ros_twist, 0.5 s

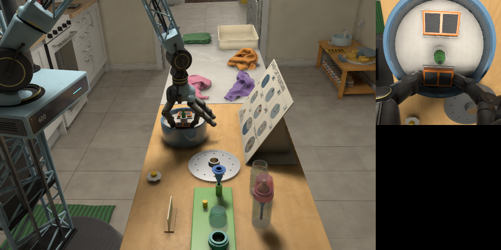R 503 332 98, 0 0 -100, 98 20 0, 55, tips 0 -41 176, 30 122 159, 0 37 178, -30 124 157. Base. Camera 877 -820 804, -25 82 -51, 96 27 -5

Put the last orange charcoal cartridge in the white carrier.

twist: {linear: {x: 0.000, y: 0.000, z: -0.006}, angular: {x: 0.00, y: 0.00, z: 0.00}}
gripper: {position: 0.041}
thumb: {thumb_x: 0.000, thumb_y: -0.012, thumb_z: 0.001}
index: {index_x: 0.000, index_y: 0.000, index_z: 0.000}
middle: {middle_x: 0.000, middle_y: 0.018, middle_z: 0.004}
ring: {ring_x: 0.000, ring_y: 0.002, ring_z: -0.002}
cmd_vel: {linear: {x: 0.000, y: 0.000}, angular: {z: 0.000}}
